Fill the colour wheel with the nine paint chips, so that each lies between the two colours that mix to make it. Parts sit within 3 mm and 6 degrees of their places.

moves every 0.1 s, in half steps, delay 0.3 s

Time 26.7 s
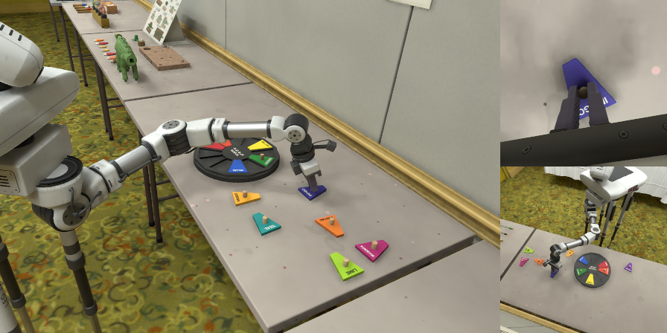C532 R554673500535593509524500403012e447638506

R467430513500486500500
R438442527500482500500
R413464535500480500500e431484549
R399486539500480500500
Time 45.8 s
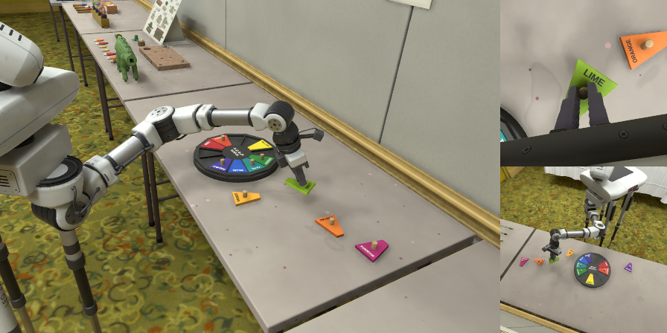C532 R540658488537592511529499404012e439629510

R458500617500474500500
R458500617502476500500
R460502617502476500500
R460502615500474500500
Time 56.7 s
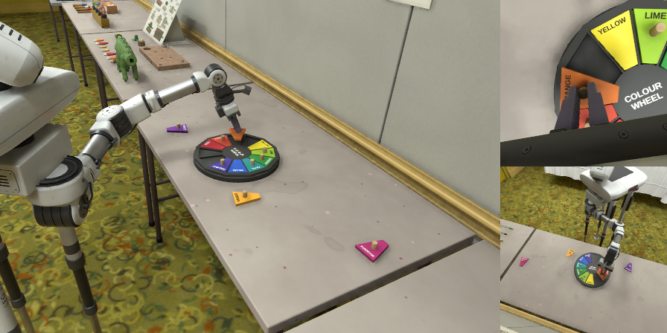C532 R492662574536593513533500406012e395639529

hold
R498502498
R498504496
R498508498
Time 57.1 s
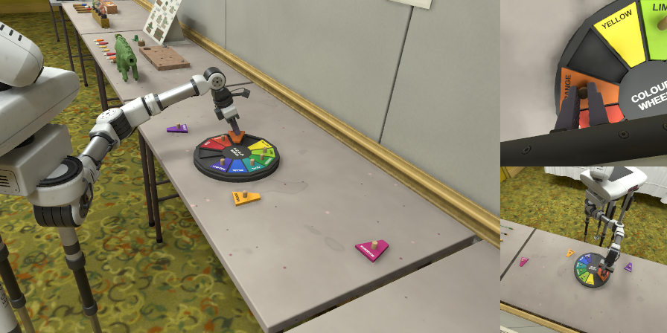C532 R492665575536593513532500405012e395641530

R500510498
R500512498
R500514498
R498512500
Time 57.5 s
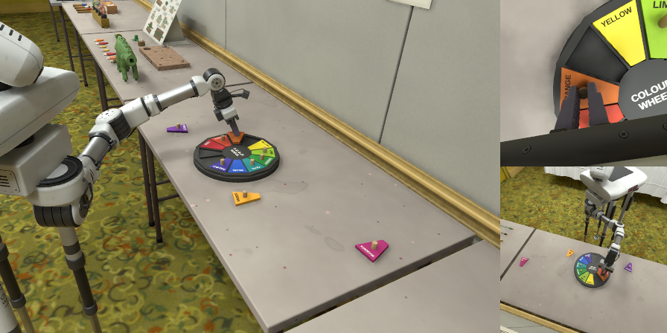C532 R491666574536593513532500405012e394641530

R500510500
hold
hold
hold
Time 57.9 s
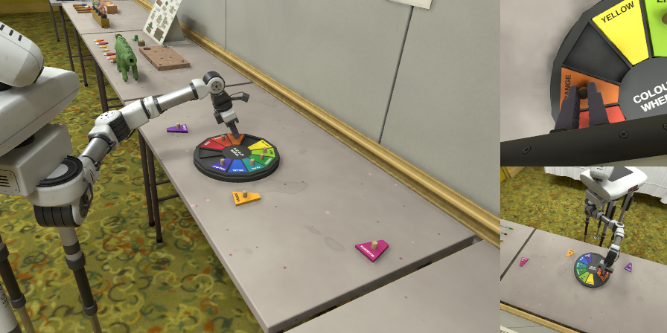C532 R491668574536593513532500405012e393643530

R500500500500500500519
hold
hold
hold
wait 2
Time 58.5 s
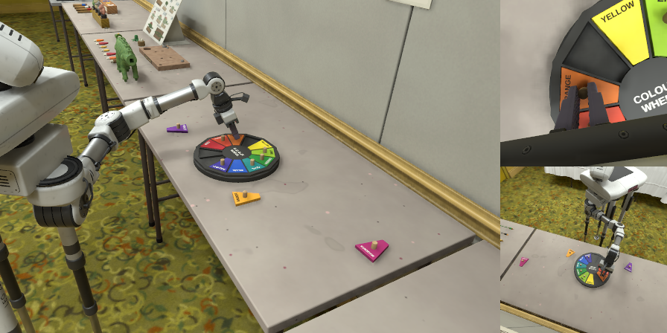C532 R491669574536593512532500405019e393643530

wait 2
R500484500
R500468500500498500500
R498454502500482502500
R494452503500462502500
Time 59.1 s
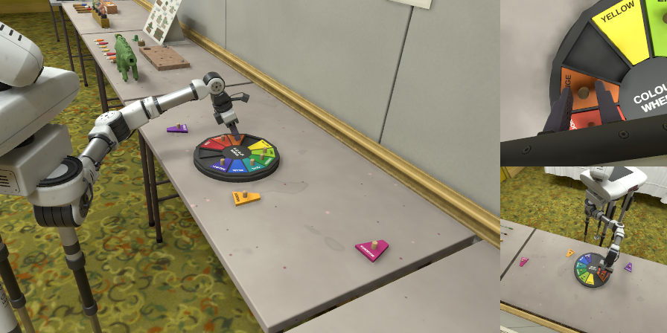C532 R491669574536593512532500405031e393643530

R488462499500440500500
R479480494500424500500
R471492491500418502500
R467496487498416502500
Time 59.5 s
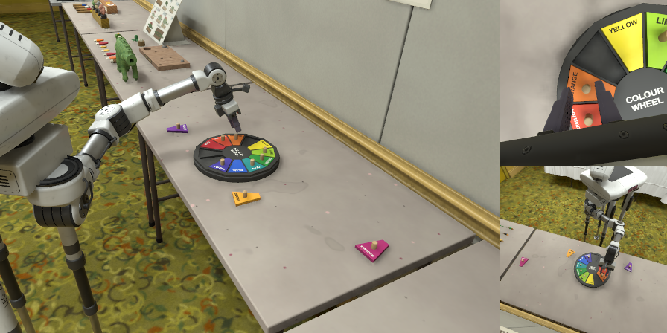C532 R490659574532593519550500413031e394637529

R464500486498416500500
R464500484498416500500
R466500481500414500500
R468500481500414500500
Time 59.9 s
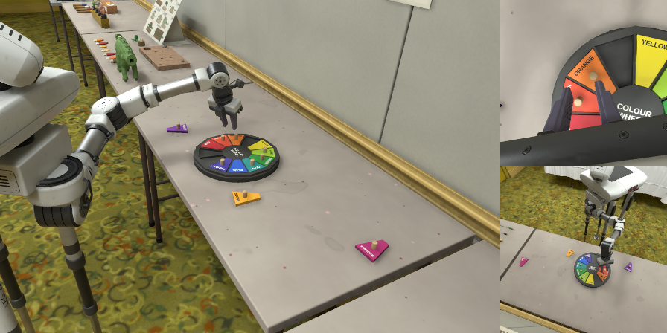C532 R484657572515593532590500457031e393631528

R470500485498416500500
R475500489498422500500
R485500490500444500500e519480490
R493500493500466500500e513480491
